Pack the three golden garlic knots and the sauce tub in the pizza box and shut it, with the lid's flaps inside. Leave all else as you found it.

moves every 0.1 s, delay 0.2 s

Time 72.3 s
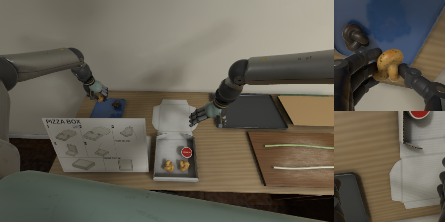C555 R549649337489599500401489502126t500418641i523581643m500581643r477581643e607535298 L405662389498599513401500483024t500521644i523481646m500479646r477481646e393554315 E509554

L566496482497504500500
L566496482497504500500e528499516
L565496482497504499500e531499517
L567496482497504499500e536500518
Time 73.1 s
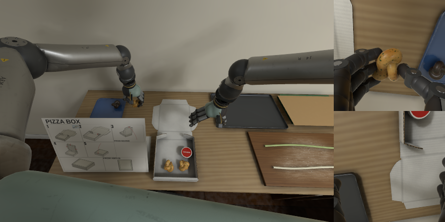C555 R549648337489599500401489502126t500418641i523581643m500581643r477581643e606535298 L459659375499600505400499495024t500521644i523481646m500479646r477481646e412553325 E509554

L552499458499503500500m500502500e530501507
L545500450500503500500
L538501444501502501500
L529502439501501502500
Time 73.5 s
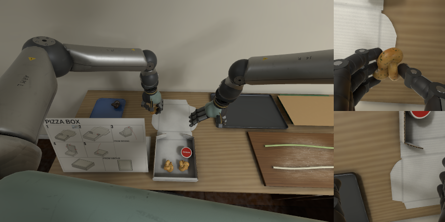C555 R549649337489599500401489502126t500418641i523581643m500581643r477581643e606535298 L486659358499600502400499501024t500521644i523481646m500480647r477481646e427555329 E509554

L523503436502500502500e525498503
L519504435502500502500e528494503
L516505434502500502500e536493502
L513513442e538503499
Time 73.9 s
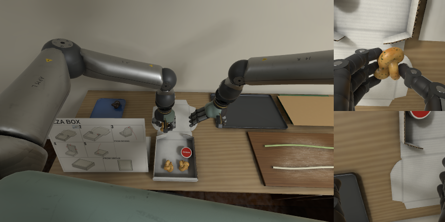C555 R549649337489599500401489502126t500418641i523581643m500581643r477581643e606535298 L499659332496600505400496502023t500521644i523481646m500480647r477481646e438555331 E509554

L509525458501500501500e532516497
L505535475500500501500e520528496
L501541490e509534495
L499536498e501531495
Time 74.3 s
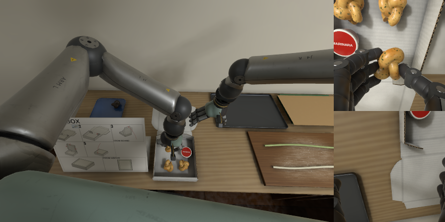C555 R549648337489599500401489502126t500418641i523581643m500581643r477581643e605535299 L503668311493600507400493502023t500521644i523481646m500480647r477481646e451561330 E509554

L498525500e498522496
L499512500
L499504499
hold
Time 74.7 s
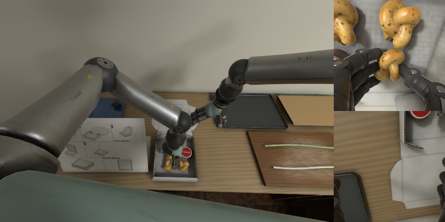C555 R549648337489599500401489502126t500418641i523581643m500581643r477581643e606535298 L504681309493600507400493502023t500521644i523481646m500480647r477481646e452570328 E509554

hold
hold
hold
hold
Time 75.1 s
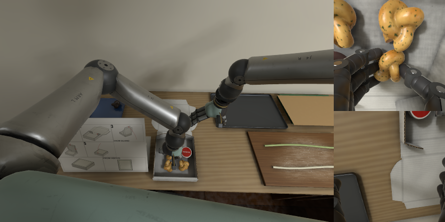C555 R549648337489599500401489502126t500418641i523581643m500581643r477581643e606535298 L504682309493600507400493502023t500521644i523481646m500480647r477481646e451570328 E509554

L498500500
hold
hold
L499500499
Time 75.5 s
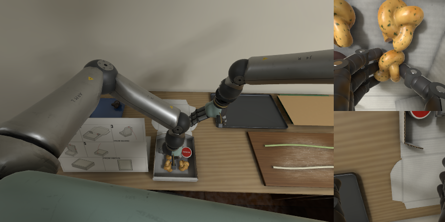C555 R549648337489599500401489502126t500418641i523581643m500581643r477581643e606535298 L504682309493600507400493502023t500521644i523481646m500480647r477481646e451570328 E509554

R499499499
hold
Lt500502501i500497501m500498500r500497501
Lt500510501i500489501m500491500r500490501
Lt500515501i500484501m500486500r500485501
Lt500515500i500485500m500487500r500486500
Lt500510500i500487500
Li500489500
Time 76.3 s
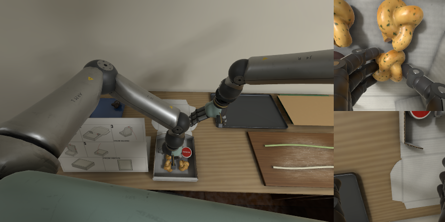C555 R549648337489599500401489502126t500418641i523581643m500581643r477581643e606535298 L504682309493600507400493502042t500530645i523473647m500471647r477471647e451570328 E509554

Li500491500
hold
hold
L499500499
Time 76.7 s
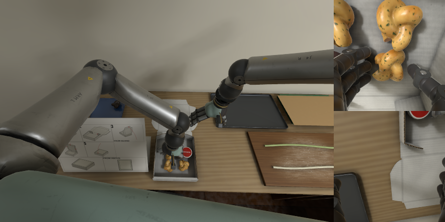C555 R549648337489599500401489502126t500418641i523581643m500581643r477581643e606535298 L504682309494600507400493502054t500537645i523463646m500465647r477465646e451570328 E509554

Li500497501
L499499499i500498501
L500493499i500499501
L500485499i500500501
L499473499i500503500
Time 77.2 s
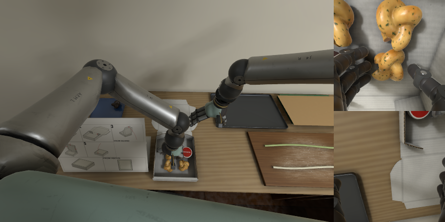C555 R549648337489599500401489502126t500418641i523581643m500581643r477581643e606535298 L503682309494600507400493502054t500537645i523460647m500465647r477464646e451570328 E509554

L499463499i500504500
L499458499e501465504
L499458499e504458503
L500472499e503472501
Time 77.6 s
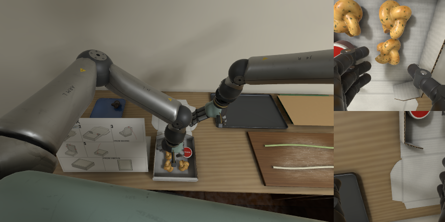C555 R549648337489599500401489502126t500418641i523581643m500581643r477581643e606535298 L503667309494600507400494502054t500537645i523463647m500465647r477464646e450559330 E509554

L500491498e502490500
Le501498500
hold
hold
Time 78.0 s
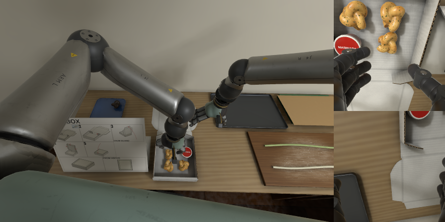C555 R549648337489599500401489502126t500418641i523581643m500581643r477581643e606535298 L503659309493600507400493502054t500537645i523464647m500465647r477464646e450551331 E509554

B500492505
B500479514
B501465524
B503456529
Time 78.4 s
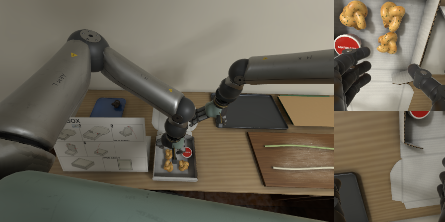C555 R549648337490599500401490502126t500418641i523581643m500581643r477581643e607535297 L504659309494600507400494502054t500537645i523464647m500465647r477464646e452551331 E509554

B503451531
B502456528
B502467522
B501482513
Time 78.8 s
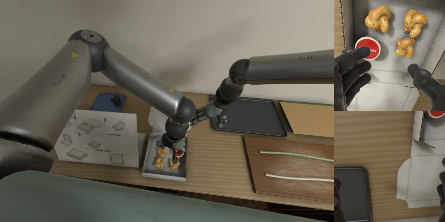C555 R549648337489599500401489502126t500418641i523581643m500581643r477581643e604535298 L504659310493600507400493502054t500537645i523464647m500465647r477464646e449551332 E509554

hold
hold
hold
hold
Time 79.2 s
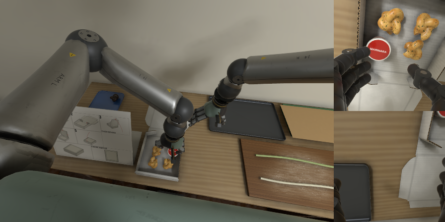C555 R548648337489599500401489502126t500418641i523581643m500581643r477581643e605535299 L503659309493600507400493502054t500537645i523464647m500465647r477464646e449551331 E509554

hold
hold
hold
hold
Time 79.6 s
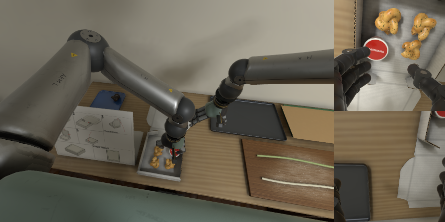C555 R549648337489599500401489502126t500418641i523581643m500581643r477581643e606535298 L504659309493600507400493502054t500537645i523464647m500465647r477464646e450551331 E509554

hold
hold
R485503502500501499500 L500501489501516500500t500496500i500504500m500504500r500503500
R471507506500502499500 L502503479501531499500t500493500i500507500m500505500r500507500
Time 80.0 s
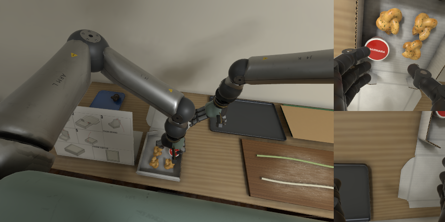C555 R549648337489599500401489502126t500418641i523581643m500581643r477581643e606535298 L504659309493600507400493502054t500537645i523464647m500465647r477464646e451551331 E509554

R464508507500503499500 L501504476501536499500t500495500i500510500m500505500r500510500
R463508508500503499500 L499504476502537499500t500495500i500506500m500505500r500505500
R463508508500502499500e464510517 L499503476502537499500t500495500i500505500m500505500r500505500e508500499
R463508507500502499500e463508515 L500503475501536499500t500499500i500501500m500501500r500501500e506500499
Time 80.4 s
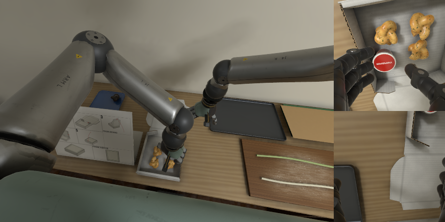C555 R537651340491600500401491506126t500418641i523581643m500581643r477581643e597538304 L504661302498599510411494544045t500532645i523471647m500469647r477471647e453552330 E509554

R464507507501503499500 L501503476501536499500t500496499i500503499m500502499r500503499e505501500
R464508507501503499500 L501504476501537499500t500498500i500502500m500502500r500501500e505501499
R464508507500503499500 L501504476501537499500m500502500
R465508507500502499500 L500504476501537499500t500497500i500502500r500501500
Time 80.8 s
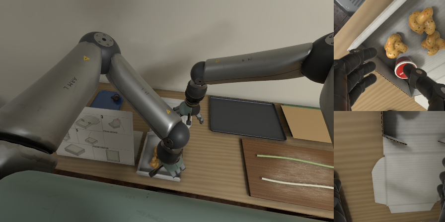C555 R521655344493600501401493509126t500418641i523581643m500581643r477581643e582542310 L505663291507599511448494585039t500529645i523474647m500472646r477474646e457552330 E509554

R465508507500502499500 L501504476501537498500t500499500i500500499m500501500r500501500
R466507507501502499500 L501503478501535499500t500499500i500499500m500501500
R479504503501502499500 L500501486501521499500i500499500
R494501500
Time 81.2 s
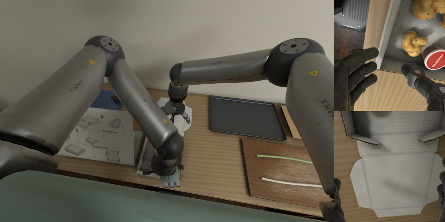C555 R506659347494600500401494513126t500418641i523581643m500581643r477581643e566547313 L505665281514599506501494600035t500527645i523476646m500474647r477475646e460554329 E509554

L501500498500501500500
hold
hold
hold
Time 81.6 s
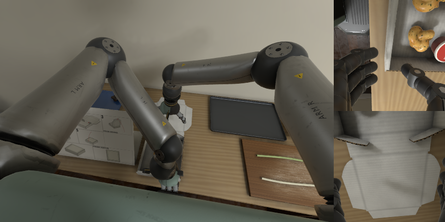C555 R502660348495600501401495514126t500418641i523581643m500581643r477581643e560549314 L505665279515599505513493599035t500527645i523475647m500475647r477475646e460555329 E509554

hold
R495513498497500498500 L499508500e499503499
R490527498495501496500 L499517500500501500500e496511500
R490531498496501497500 L499519500
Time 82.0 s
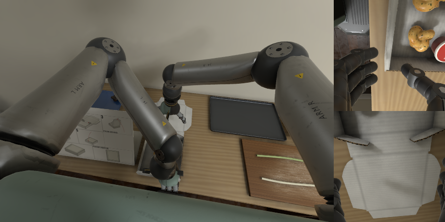C555 R502661348495600501401495514126t500418641i523581643m500581643r477581643e561549314 L505665279515599505513493599035t500527645i523475647m500475647r477475646e460555329 E509554

R495528498 L499517500
R499528497499500500500e489528497 L500516499
R501524497500500500500 L501514499
R501514497 L501509499
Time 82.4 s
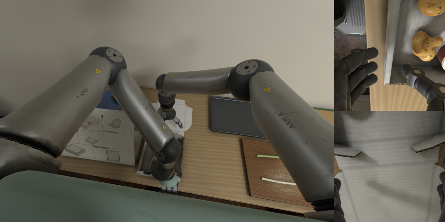C555 R500674347499600495401500515126t500418641i523581643m500581643r477581643e550559313 L506674279515599505514493599035t500527645i523475647m500475647r477475646e460561329 E509554

hold
hold
R500499499
hold
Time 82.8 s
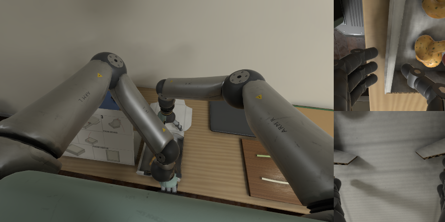C555 R499680347499600495401500515126t500418641i523581643m500581643r477581643e548566312 L505677279515599505514493599035t500527645i523475647m500475647r477475646e459564328 E509554

L501499499
L502499499
L503499499
hold
hold
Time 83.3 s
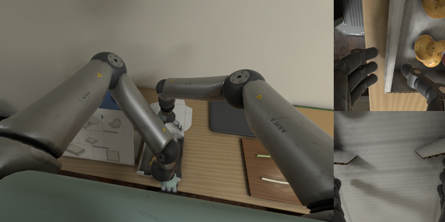C555 R499680347499600495401500515126t500418641i523581643m500581643r477581643e548566312 L506677279515599505514493599035t500527645i523475647m500475647r477475646e459564328 E509554

L500499499
hold
R500499498 Lt500497500i500503500m500503500r500503500
R500499496 Lt500495500i500505500m500505500r500504500
R500499494 Lt500495500m500505500r500504500
R500499494 Lt500495500i500505500m500505500r500504500
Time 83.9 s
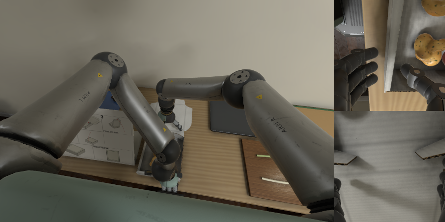C555 R499680347499600495401500515126t500418641i523581643m500581643r477581643e549566312 L506677279515599505514493599031t500525645i523477647m500477647r477477646e459564328 E509554

R499499491 Lt500495500i500505500m500505500r500504500
R498499485 Lt500495500i500505500m500505500r500504500
R497500478 Lt500495500i500505500m500505500r500504500
R497500474 Lt500495500i500505500m500505500r500504500
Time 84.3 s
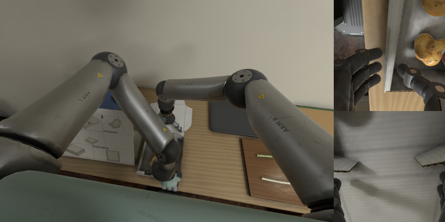C555 R499680344499600495401500515126t500418641i523581643m500581643r477581643e550565312 L506677279515599505514493599021t500520645i523482647m500482647r477481646e459564328 E509554

R496499472 Lt500495500i500501500m500505500r500504500
R496499471 Lt500495500m500500499r500504500
R496500471 Lt500495500i500500499m500499499r500504500
R496500470 Lt500495500r500500499
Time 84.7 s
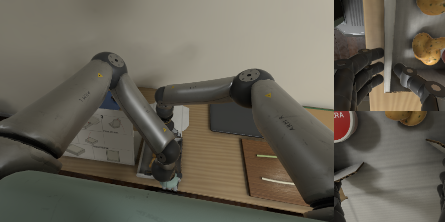C555 R497680334499600496401500515126t500418641i523581643m500581643r477581643e553565312 L506677279515599504514494599013t500515645i523483647m500484647r477485646e459564328 E509554

R497500479t500498499 Lt500495500r500499500
R499500490i500501499 Lt500495500r500499500
R500499497 Lt500499500
Rt500498498 Lt500492496i500506498m500505499r500506498
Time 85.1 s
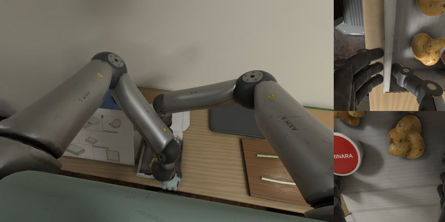C555 R496680324499600495401500515126t500418642i523580643m500581643r477581643e556567313 L506677280515599505514493599009t500510645i523483647m500484646r477485647e459564329 E509554

Lt500483490i500512496m500511496r500511496
Ri500502499 Lt500477485i500515494m500514494r500515494
Rt500498499 Lt500478487m500513495
Rt500499500i500501500m500498501r500498501 Lt500478487i500514495
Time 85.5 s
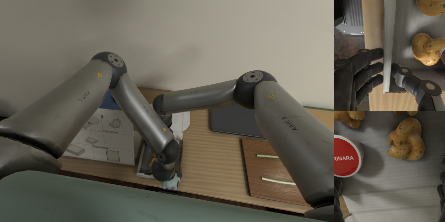C555 R496680323499600495401500515126t500418641i523580643m500581643r477581643e556567312 L506677280515599505514493599005t500508644i523484646m500485646r477486646e459564328 E509554

Rt500505503i500498501m500496502r500496502 L499500498
Rt500511506i500494503m500493503r500493503
Rt500509504i500495502m500496502r500496502 L500499499
Rt500504502i500498501m500499500r500499500
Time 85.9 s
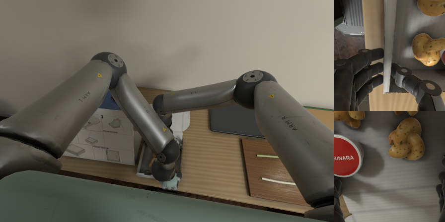C555 R496680323499600495401500515126t500421642i523579644m500578644r477578644e556567312 L506677279515599504514493599004t500507644i523485646m500486646r477486646e459565328 E509554

Rt500499499i500502499m500502499r500502499
Rt500496499i500503499m500503499r500503499
R500494500t500505502i500496502m500493503r500493503e498494501
R500484501t500517506i500489505m500486506r500486506
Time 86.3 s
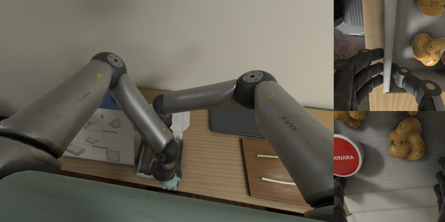C555 R496680323499600495401500515126t500425644i523576645m500577645r477577645e556567312 L506677279515599504514494599004t500507644i523485646m500486646r477486646e459564328 E509554

R501474503t500528507i500484506m500481507r500481507
R502466505t500528506i500483505m500482504r500482504
R510465510501500501500t500521503
R524472516503501504500t500514501i500492501m500492500r500492500
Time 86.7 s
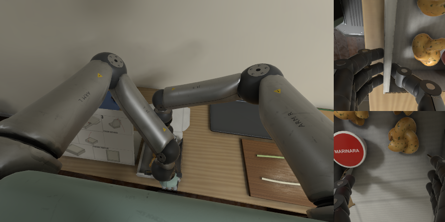C555 R496670325499600495401500515097t500446651i523562650m500560651r477560651e558560313 L506677280515599504514493599004t500507644i523485646m500486646r477486646e459565328 E509554

R535481520504501507500t500477494i500512496m500513496r500513496e548485497 L505499499
R526491513503500505500t500477493i500510495m500512496r500512496e533491496
R510498504501500502500t500483493i500506496m500507496r500507496e511498498 L504499499
Rt500498496i500496498m500496498r500496498
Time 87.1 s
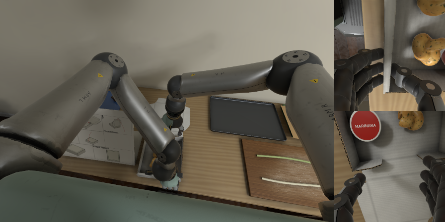C555 R506661332492600500402493516096t500447651i523561650m500560650r477560650e571554313 L507677280515599504514493599004t500507644i523485646m500486646r477487646e459565328 E509554

Rt500506498i500492499m500491499r500491499
Rt500509499i500490500m500490500r500490500
Rt500510499i500489500m500489500r500489500
Ri500489500m500489500r500489500
